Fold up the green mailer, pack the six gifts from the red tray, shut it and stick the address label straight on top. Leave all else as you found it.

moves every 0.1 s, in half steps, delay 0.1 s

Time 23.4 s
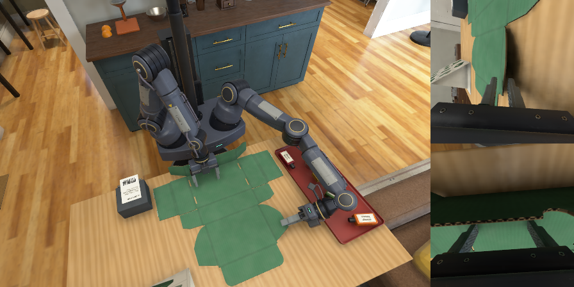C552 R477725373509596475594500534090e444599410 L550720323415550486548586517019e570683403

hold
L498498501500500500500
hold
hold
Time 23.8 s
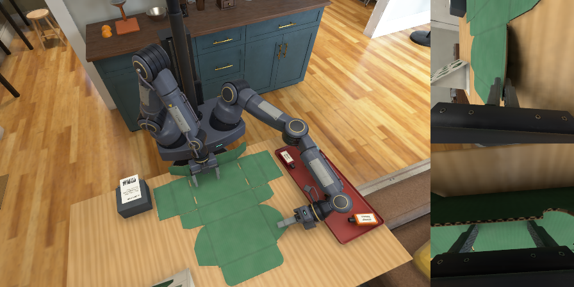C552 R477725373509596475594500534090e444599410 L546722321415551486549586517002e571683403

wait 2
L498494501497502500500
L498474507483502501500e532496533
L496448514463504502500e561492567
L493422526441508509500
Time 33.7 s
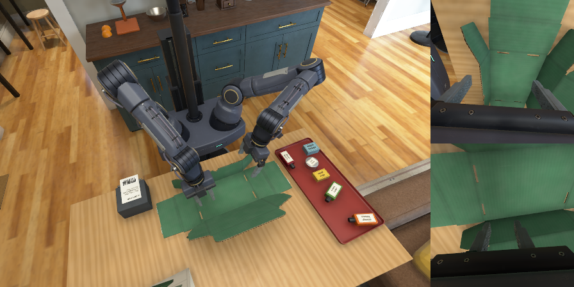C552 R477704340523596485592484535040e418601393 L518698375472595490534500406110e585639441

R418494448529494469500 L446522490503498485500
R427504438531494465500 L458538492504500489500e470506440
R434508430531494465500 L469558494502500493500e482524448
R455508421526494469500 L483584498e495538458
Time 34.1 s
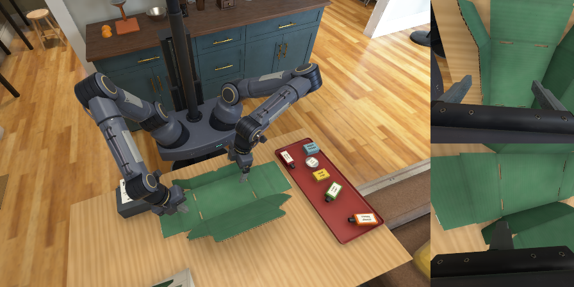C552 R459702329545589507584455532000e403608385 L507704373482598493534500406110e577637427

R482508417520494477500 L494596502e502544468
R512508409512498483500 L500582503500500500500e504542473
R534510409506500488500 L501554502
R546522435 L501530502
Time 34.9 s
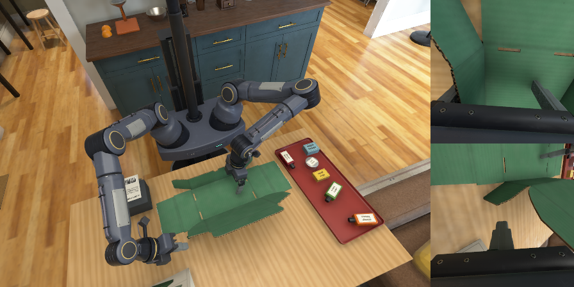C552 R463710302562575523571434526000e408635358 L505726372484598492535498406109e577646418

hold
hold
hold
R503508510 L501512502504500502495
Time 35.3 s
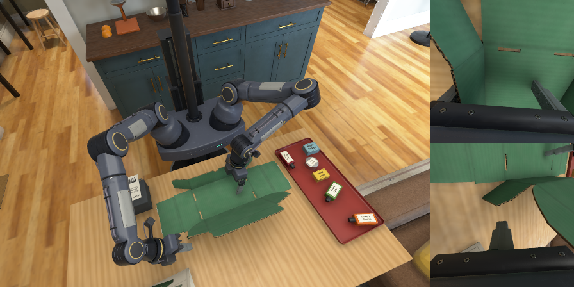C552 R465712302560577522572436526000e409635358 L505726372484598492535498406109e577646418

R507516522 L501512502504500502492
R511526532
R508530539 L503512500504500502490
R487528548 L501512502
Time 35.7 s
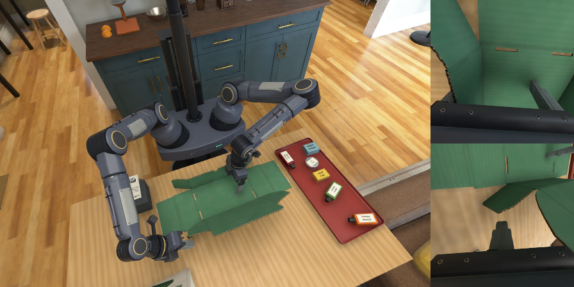C552 R466716306560577522572436526000e409634359 L505726371484598491535498406101e577646418

R462520556 L501512502
R457518562497500500500
R467518567496502501500 L502512499506500501494
R486510570490504500500 L503512498
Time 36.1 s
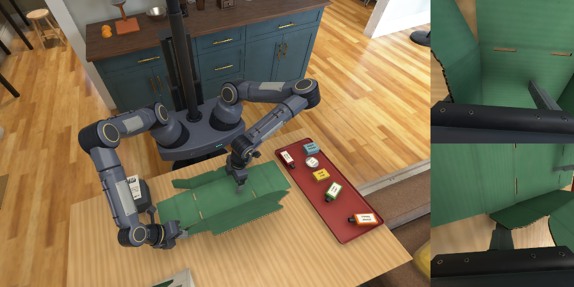C552 R461721317561577521572436527000e403629363 L505726371484598491535497406097e577646418

R503502574484504502500 L501512502
R525498570481504505500 L502512499
R546498563479506509500 L502512499504500502497
R557500552475508517500 L503512498
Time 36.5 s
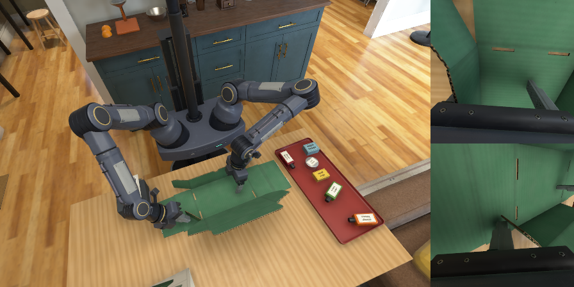C552 R461723332560579511574440531000e398620372 L506726371485598492535497406091e576646418

R561500541471508521500 L502512499
R564500523469508522500 L503512498
R566498506469508522500
R566496486474508518500
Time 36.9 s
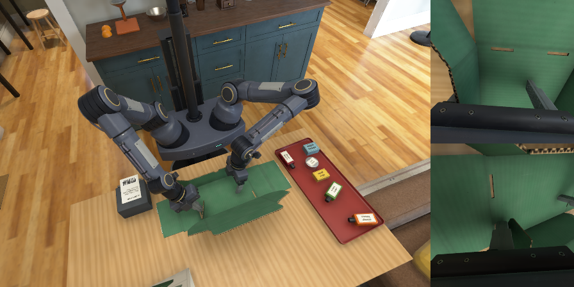C552 R474723341548587490583458537000e410611379 L506726370485598492535497406089e576646418

R557496472483506514500
R539500472489504509500
R527500479492502506500
hold
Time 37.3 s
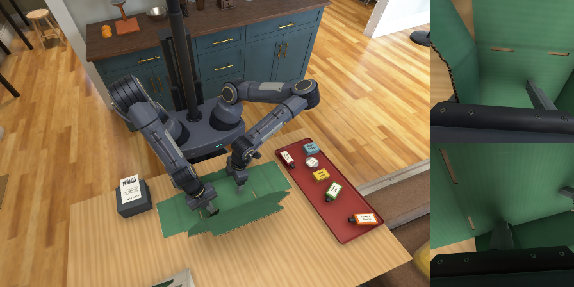C552 R485723336538589476588473538000e430608384 L506726370485598491535497406088e576646418

R505498496
hold
hold
hold
R483500511503500498500
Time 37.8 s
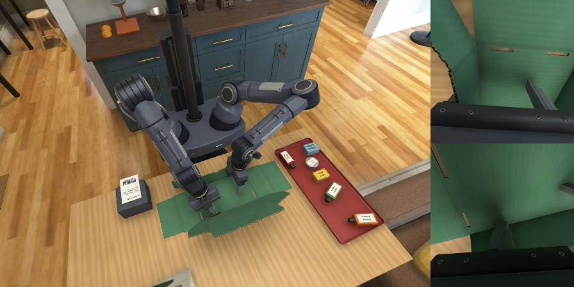C552 R487723335536590474589475538000e434608385 L506726370485598491535497406088e576646418

R466498525508498494500
R442498533513496497500
R428500535517496502500
R418498529525496508500
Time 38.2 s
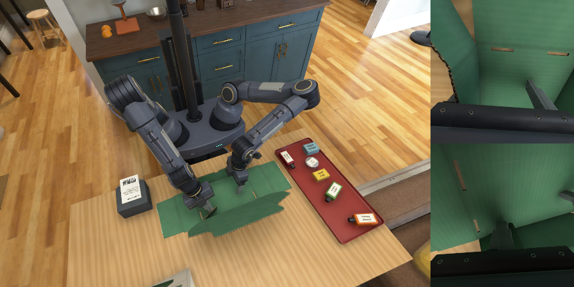C552 R482723338539590478588471538000e425607384 L506726370485598491535497406088e576646418

R415496525531496513500
R414490533528496516500
R411484543522496515500
R402478535517496512500
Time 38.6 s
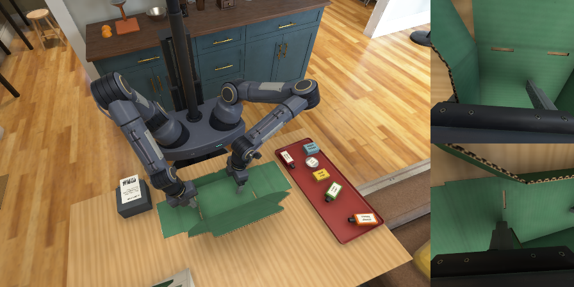C552 R463722346532595498589471535000e416605387 L506726370485598491535497406088e576646418

R395476520512498508500
R404480528508500507500
R421486548
R446494571502500503500
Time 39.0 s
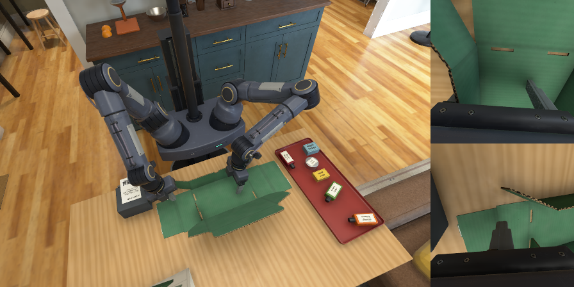C552 R442717352525596508590474533000e407602395 L506726370485598491535497406088e576646418

R471500585
R503504587
R533508573
R548512531
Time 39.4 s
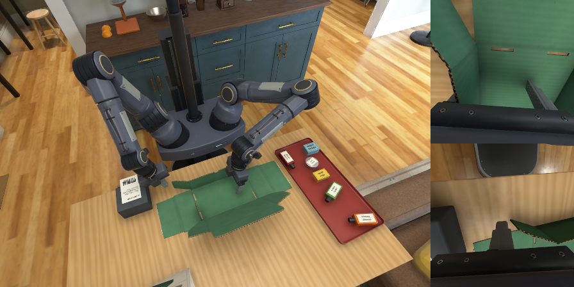C552 R435717368524597508591474533000e400599407 L506726370485598491535497406088e576646418

R548512487
R530510448
R510510426
R516510421502498503500
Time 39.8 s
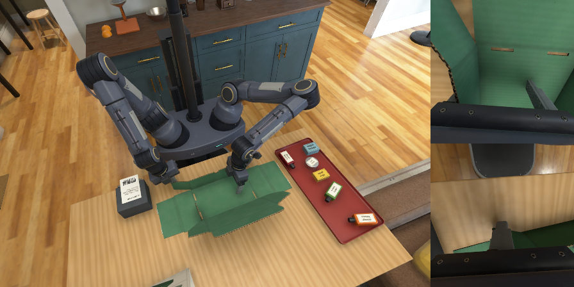C552 R444720368524597509591475533000e405599401 L506726370485598491535497406088e576646418

R534510430505498506500
R553508448505498509500
R565508463506500511500
R577508477507500512500
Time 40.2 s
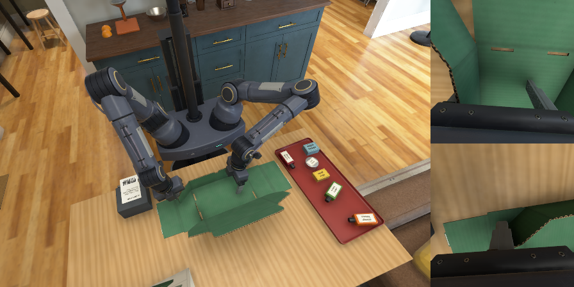C552 R449722354521597512591477533000e414604389 L506726370485598491535497406088e576646418

R581508492506498513500
R580506513504498512500
R570504534502500509500
R550502553499500508500
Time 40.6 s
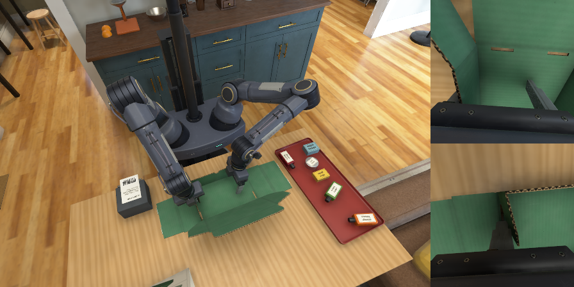C552 R465724350511598517593484533000e430608383 L506726370485598491535497406088e576646418

R527500563497500510500
R511500555
R503498536500500503500
R499498518
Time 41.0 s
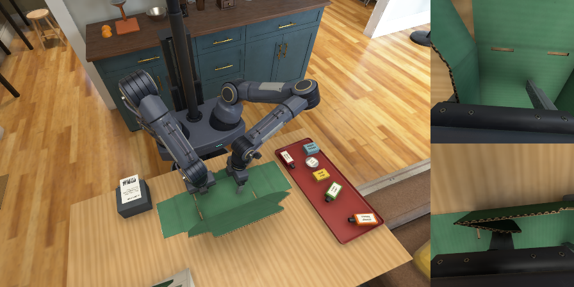C552 R475724362504599516594491533000e436606388 L506726370485598491535497406088e576646418

hold
hold
hold
hold
R498500481500500497500
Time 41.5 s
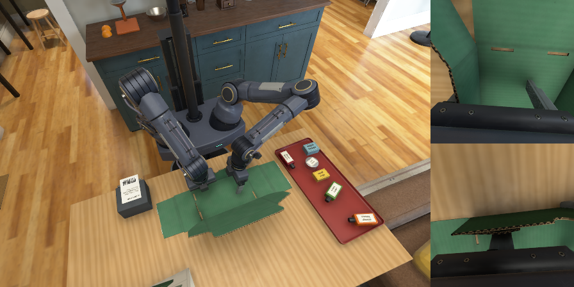C552 R475724365503599516594491533000e437605389 L506726370485598491535497406088e576646418

R494500461
R482496443495500497500
R468492434490500497500
R446486438486500501500
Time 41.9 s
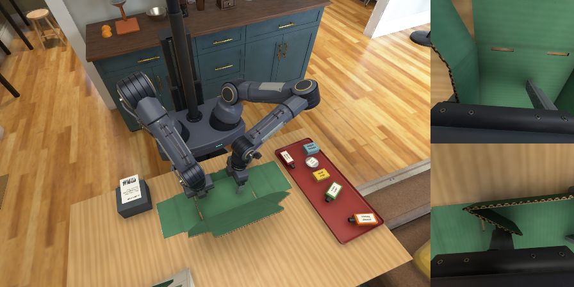C552 R472723355505599514594490534000e435607386 L506726370484598491535497406088e576646418

R426482449484500505500
R412482460483500508500
R403486465485500507500
R400496465489500506500
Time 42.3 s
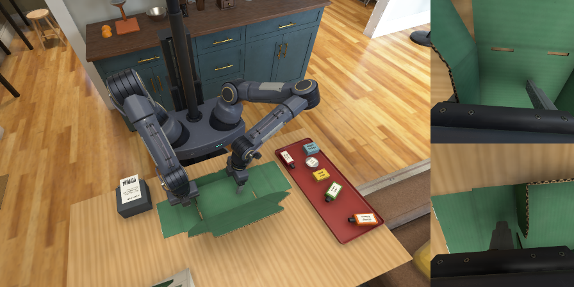C552 R456720345502600503594498535000e428605388 L506726370484598491535497406088e576646418

R402504463
R402508461
R403508462
R419508470
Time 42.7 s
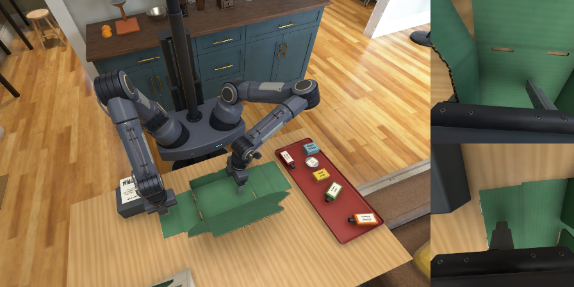C552 R435721336500600500594500535000e419605387 L506726370485598491535497406088e576646418

R443504479
R467502488
hold
hold
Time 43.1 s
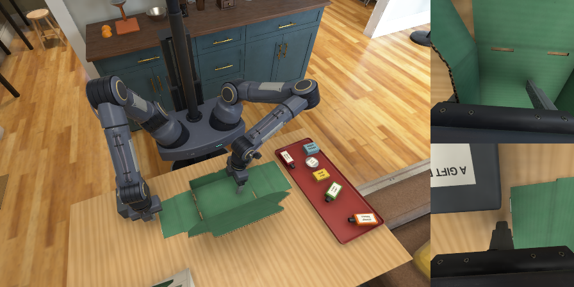C552 R424722332500600500594500535000e413606385 L506726370485598491535497406088e576646418

hold
hold
hold
R501500502
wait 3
R501508502
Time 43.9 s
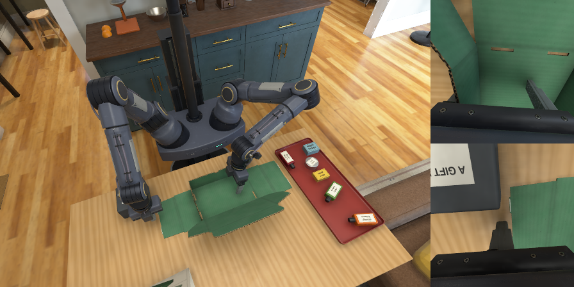C552 R424722332500600500594500535000e414606385 L506726370485598491535497406088e576646418

R501516502
R501522502
R503520500
R510510503
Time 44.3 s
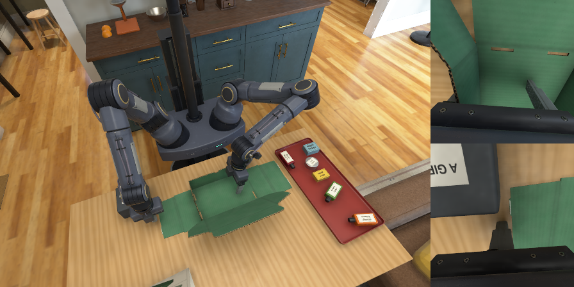C552 R425725332500600500594500534000e414608383 L506726370485598491535497406088e576646418

R515502506
R518500506
R516500508
hold
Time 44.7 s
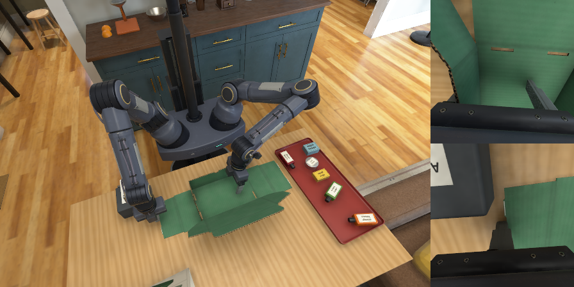C552 R427727333499600500594501534000e416608382 L506726370485598491535497406088e576646418

R512496506
R516478508503498495500
R523456510504498489500
R534446514506500482500
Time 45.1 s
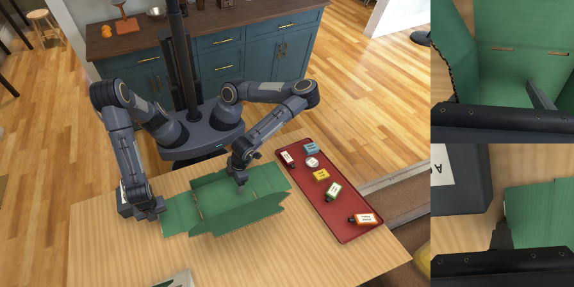C552 R427725333499600500594500535000e416607383 L506726370485599492535497406088e576646418

R544450516507500479500
R548470518505500483500
R542490518504498489500
R505496503504498489500
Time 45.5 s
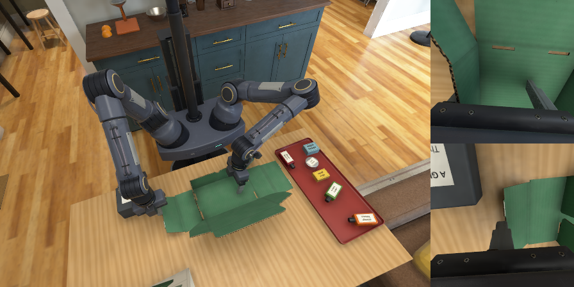C552 R433714335510599503594490534000e411604389 L507726370486599491536497407088e576646418

R470498491506498488500
R447516481503500490500
R452540485e493520469
R473554491
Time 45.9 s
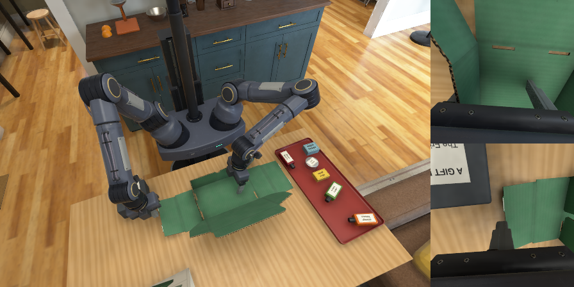C552 R427717333516599506592483535000e408606387 L507726370485599491536497407088e576646418

R490552497500500500500
R500532503
hold
hold
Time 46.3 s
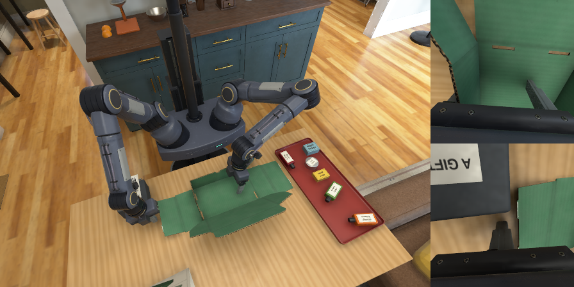C552 R425726332516598506592483534000e408610381 L507726370485599491536497407088e576646418

hold
R511500504503500495500
R523500510504500489500
R529498510504502486500
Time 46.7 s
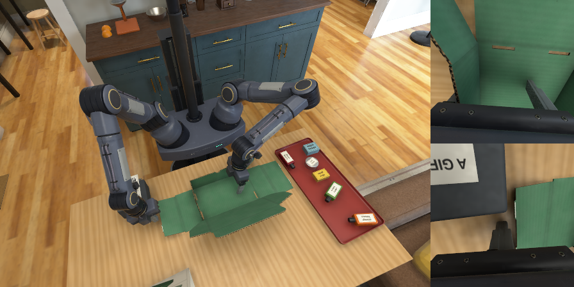C552 R427726333519598507592480534000e408610381 L507726370485599491536497407088e576646418

R529496510506502482500
R524486511510500474500
R527474512514500463510
R535458515513500462500
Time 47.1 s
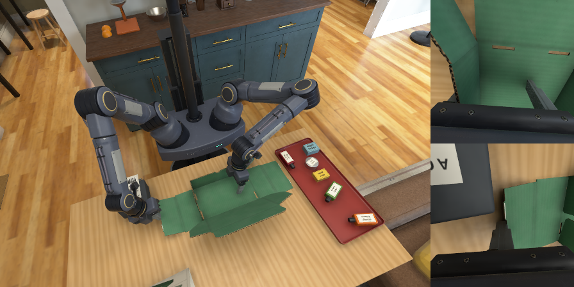C552 R431724334534593512588464532000e404611380 L507726370486599492536497407088e576646418

R542448520512498467526
R539444523508498481500
R533446522504500492535
R527452522
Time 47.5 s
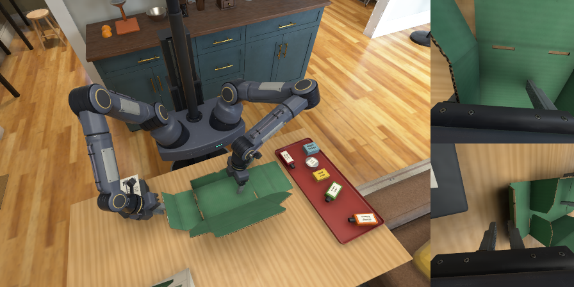C552 R439713338551584519579446529027e399611382 L507726370486599492536497407088e576646418

R525466521500500497516
R529476523502500496500
R534480527503500495500
R544484529502498493500
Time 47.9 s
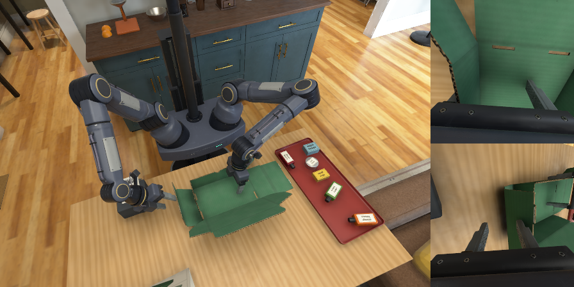C552 R445706342553583519578444528051e400607388 L507726370486599492535497406088e576646418

R551490531504498492500
R556496532503500490500
R557502533503500490500
R552508533
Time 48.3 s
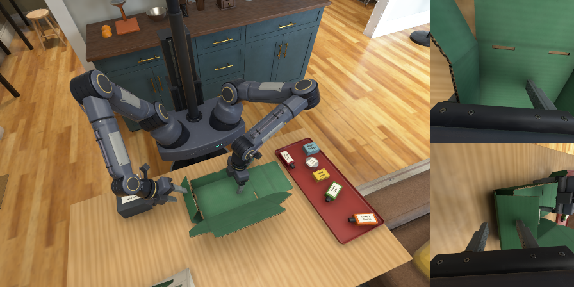C552 R456704348558579521574438527051e400605390 L507726370486599492535497406088e576646418

R546512532
R541514532500498503500
R538516528498498507500
R528520519494500518500
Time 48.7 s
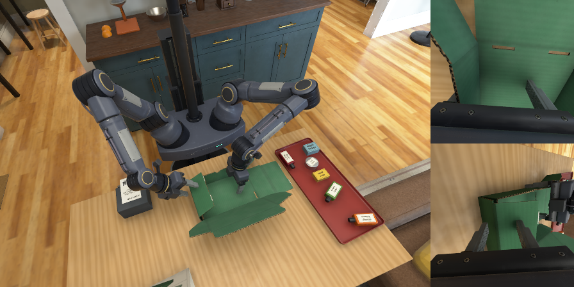C552 R466706354559578521573438527051e402605390 L507726370485599492535497406088e576646418

R517524512489500532500
R509528505486500537500
R504532502487500538495
R500532500493498539500
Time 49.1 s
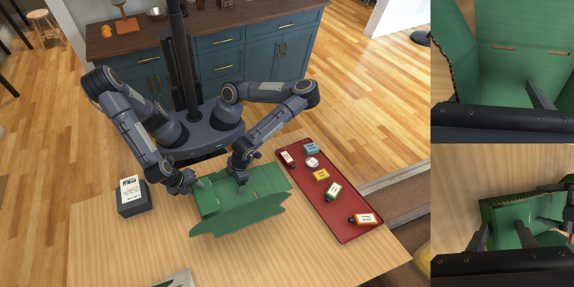C552 R469711356540590515585457531051e409603391 L507726370485599492535497406088e576646418

R498532501498496540487
R497532500508496539500
R493530498517496538479
R496532498522496534500
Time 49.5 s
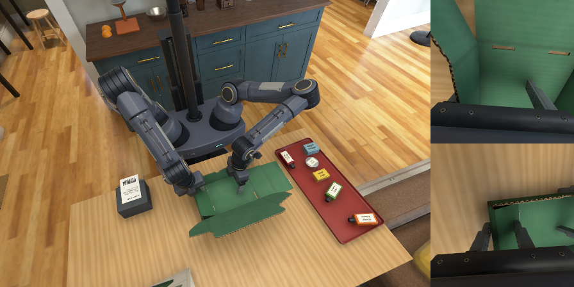C552 R468716356513597518593481533039e422604389 L507726370485599492535497406088e576646418

R497534500525496531500
R494536499528496532500
R490536497525496528490
R485534497519498521490
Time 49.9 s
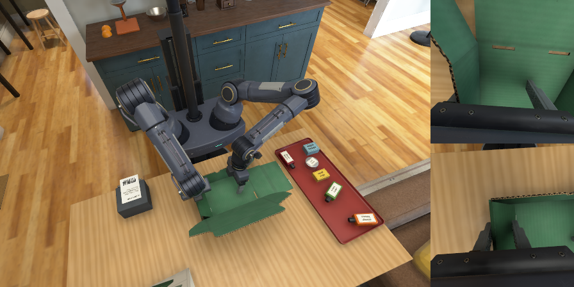C552 R468716355491593536594496534032e435610382 L507726370485599491535497406088e576646418

R482532497510500510490
R483528495504500505490
R485526497501500504490
R488522497498500504490
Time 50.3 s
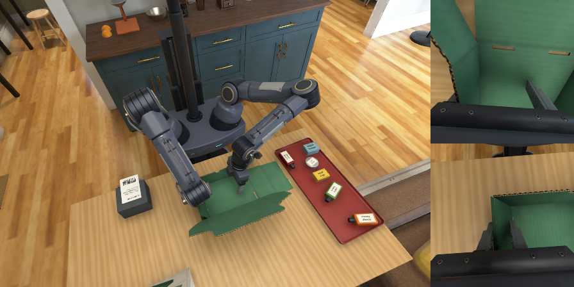C552 R467717355486589543594498534026e439614377 L507726370485598491535497406088e576646418

R488520497498500504490
R489518499497500502490
R490516497497500502490
R492516499498500504490
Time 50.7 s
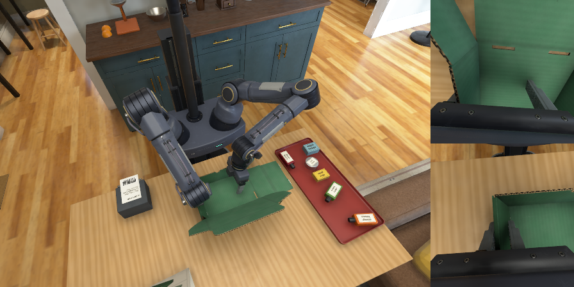C552 R466717355486589543594499534021e439615377 L507726370485598491535497406088e576646418

R492514499498500504490
R493514501498500501491
R494512499498500501491
R494510499498500504492
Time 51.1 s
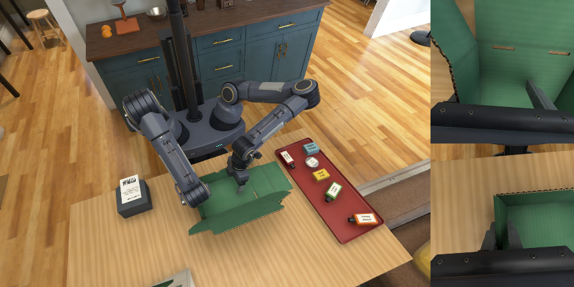C552 R466718355486589543594498534015e438615377 L507726370485599491535497406088e576646418

R496508501498500504492
R496506501498498501493
R496504501498498501493
hold
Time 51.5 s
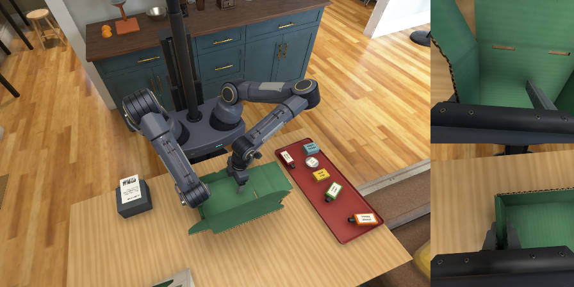C552 R465718355486589543594499534013e438615377 L507726370485599491535497406088e576646418

hold
hold
R498502501500500503495
R500502503500500500495
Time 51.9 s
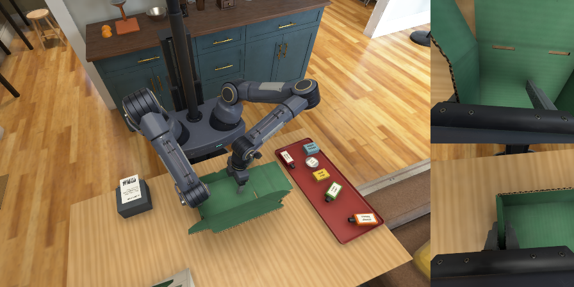C552 R465718354485589543594500534009e438615377 L507726370485599492535497406088e576646418

hold
hold
R501514502500498500509
R501524502
R501534502
